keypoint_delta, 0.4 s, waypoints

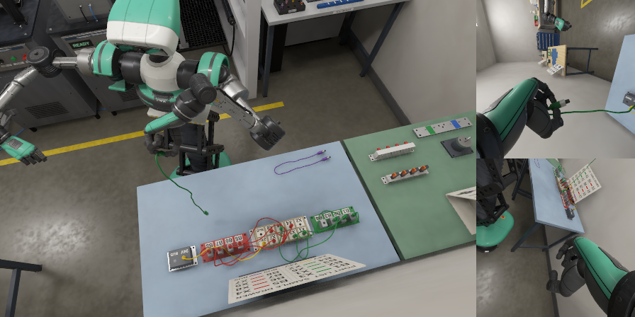R -877 939 512, -3 100 -9, 92 -1 -39, 15, tips 17 26 107, 17 68 108, 6 43 74, -10 40 66, -21 39 59. L -224 601 326, -13 69 -71, 98 0 -18, 3, tips 18 -34 106, 18 -58 108, 7 -45 63, -10 -43 56, -22 -42 51. Base. Camera 2021, -3 88 47, 100 3 0

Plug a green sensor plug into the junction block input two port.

R500500500i500500500r500500500l500500500 L500500500496500501504500499t500494497i501506497m500500500r500500500l501501501
